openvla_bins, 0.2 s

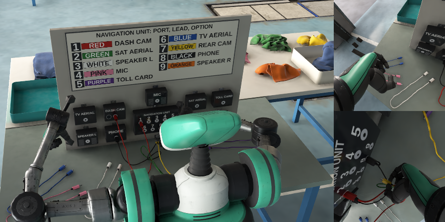R -48 144 1880, -89 36 28, 45 62 64, 1, tips 18 35 107, 18 57 109, 7 45 63, -10 43 55, -22 42 50. L -387 128 1596, 34 64 69, 88 4 -47, 12, tips 17 -28 107, 17 -66 108, 6 -44 75, -10 -40 66, -22 -39 59. Base. Camera 1272, 3 -82 -57

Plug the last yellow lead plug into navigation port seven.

137 142 112 135 141 113 0 128 128 128 128 128 128 128 128 128 128 128 128 128 128 128 128 128 128 128 128 128 31 128 128 128 128 128 128 128 128 128 128 128 128 128 128 128 128 128 128
